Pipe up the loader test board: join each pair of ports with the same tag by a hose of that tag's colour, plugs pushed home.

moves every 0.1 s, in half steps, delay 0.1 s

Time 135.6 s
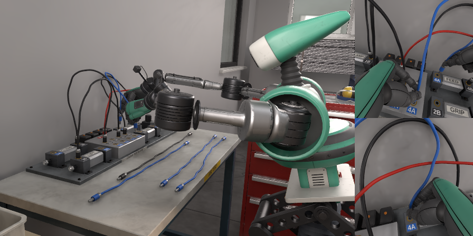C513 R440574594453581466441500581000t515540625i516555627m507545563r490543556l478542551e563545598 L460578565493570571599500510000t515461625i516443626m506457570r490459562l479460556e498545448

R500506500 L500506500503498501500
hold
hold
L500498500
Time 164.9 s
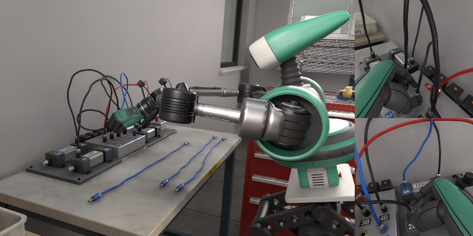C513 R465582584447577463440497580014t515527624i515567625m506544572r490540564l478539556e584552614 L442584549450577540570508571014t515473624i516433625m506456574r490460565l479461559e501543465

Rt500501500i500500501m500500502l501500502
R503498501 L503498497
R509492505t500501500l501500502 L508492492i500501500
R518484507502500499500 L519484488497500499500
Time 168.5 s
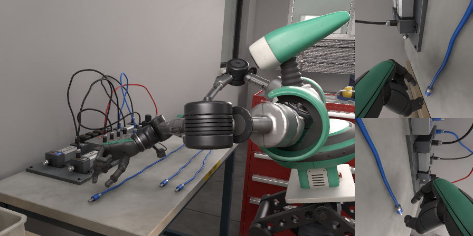C513 R511597580534563570410500544015t515526624i515569626m506543574r490540566l479539559e564527595 L450598456466563430590501456015t515474624i515432625m506456575r490460566l479461559e515541401

hold
R500502500 L502502499500500500500
hold
hold
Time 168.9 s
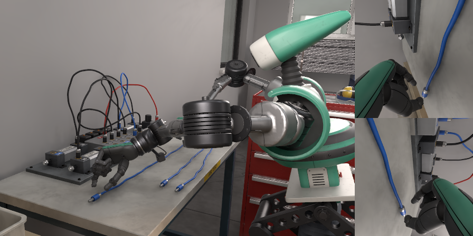C513 R511598580534563570410500543015t515526624i515569626m506543574r490540566l479539559e564528595 L450599456466563430590500456015t515474624i515432625m506456575r490460566l479461559e514541402

R500510500t500505500i500493500 L501510502500502500500t500496500i500505500
R500522500500502500500 L499522503
R500528500i500493499 L498528501500502500500t500496500
R500526500t500504500i501493499 L500524500t500496500i500505500e499518498
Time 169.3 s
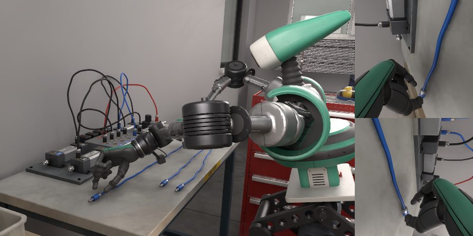C513 R511601580534563570410500544008t515530624i515563626m506543574r490540566l479539559e563530594 L450602457465563430589500455010t515471624i515436625m506456575r490460566l479461559e514542402

R500520500t500504500i501494500 L500518500i501505500e499522498
R500512500t500504500 L499512498t500497500i501505500
R502510499t500504500i501495500 Lt500496500i501505500
Rt500504500i501493500 Li501506500
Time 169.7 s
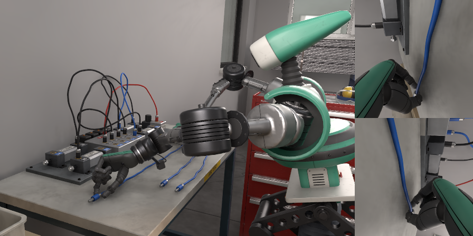C513 R510604580534563570410499544002t515534624i516558626m506544574r490540566l479539559e562532594 L450605457464563431589501455005t515468624i515439626m506456575r490460566l479461559e514545402

Rt500505500i501492499 L499508498t500496500i501507499
Rt500505500 L501508497t500496500i501508499
Rt500505500i502491498 Lt500496500i501508499
Rt500506500 Lt501500500
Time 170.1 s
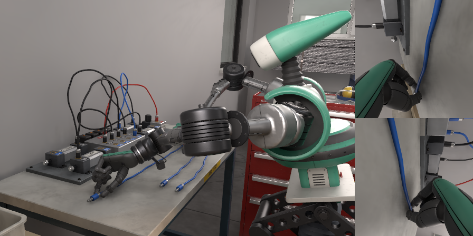C513 R510604580534563570410499544000t515537625i516556627m506544574r490540566l479539559e562532594 L450605457464563431589501455000t515464624i515441627m506456575r490460566l479461559e514545402

R503504501497500499500t500508499 L501502497502498499500t501494498i502511496m500500499r500500499l500500499
R501494502497500503500t501508498i502489497 L501494497504498500500t501491498i502513496m500500497r500500498
R498480501496502511500t502519492i504476491m500500497r500501498l500500498 L498478496510496502500r500500497l500499498
R496464500496504517500t503529486i506466484r500500497l501500497e515478509 L498462496515494509500m500500497
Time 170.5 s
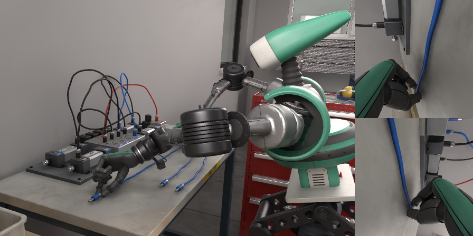C513 R510603580533564570410497544000t515540625i516556627m506544574r490540566l479539559e563531595 L450604457464564432589503455000t515463625i516444626m506456573r490460565l479461559e515545401

R495454498495504524500t502526489i505471487m500500497e517476510 L500452496521490513500r500499498l500499498
R493450499493506529500t501517493i503480492m500500497r500500497l501501497e521476513 L498448494526488515500i502512496m500500498r500499498
R489452500492508532500t501517494m500500497r500500497 L497450493529486516500m500500498l500500498
R486452497493508534500m500500497l500500498 L494450492529486518500r500500498
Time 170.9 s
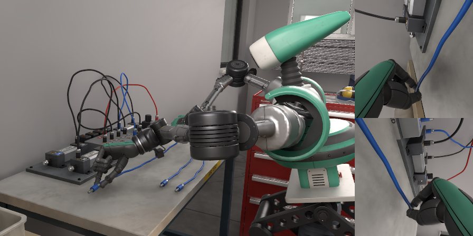C513 R508594579522572566414482548000t515540625i516555627m506544570r490540562l479540556e567526597 L449594456463572441592518464000t515462625i516444627m506456570r490459562l478460556e519545396

R488454497495508533500i504480493m500500497r500500497l500500498 L496452491529486518500
R489456496495510533500m500500497l500500498 L496456491531486517500
R491462495493512534500m500500497r500501497l500501498e507480497 L499460492531484515500
R492468492491514534500m500500497l500501498e503470486 L498464490529482516500
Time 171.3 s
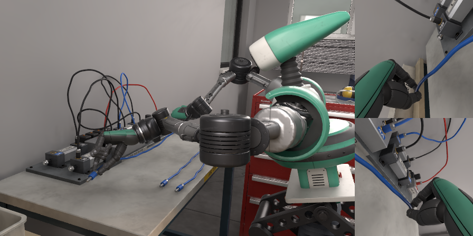C513 R505584578505580560427462556000t515539625i516555626m506544566r490540559l479540553e569524598 L448584455459580456591538483000t515462625i516444627m507456569r490459561l478460555e523545392

R494470492490518533500m500500497r500501498e502460480 L500468489529482516500
R496474491491520530500m500501498l500501499e497462473 L501474487530482513500
R497472488491520530500r499501499l500501499e498466475 L502474488530480513500
R497474488489520529500m500501499e500466476 L502474488530480513500
